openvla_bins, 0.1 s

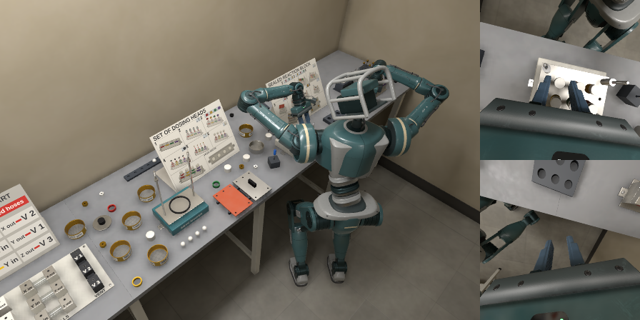R 697 -316 1860, 0 71 71, 33 -67 67, 27. L 350 -184 1818, 32 87 38, -74 48 -48, 35. Base. Camera 2094, 0 -71 -71

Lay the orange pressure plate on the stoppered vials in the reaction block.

128 128 128 128 128 128 63 125 122 121 132 125 131 89 128 128 128
